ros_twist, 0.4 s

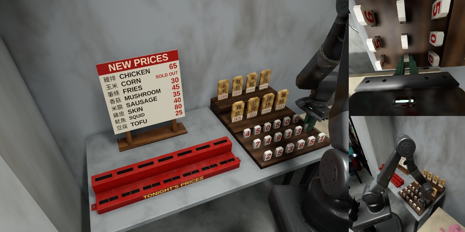R 477 -127 14, 0 0 -100, 93 36 0, 11. Base. Camera -294 399 685, 79 5 -61, 3 -100 -5

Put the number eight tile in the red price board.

twist: {linear: {x: -0.001, y: 0.002, z: 0.069}, angular: {x: 0.00, y: 0.00, z: 0.00}}
gripper: {position: 0.000}
cmd_vel: {linear: {x: 0.000, y: 0.000}, angular: {z: 0.000}}
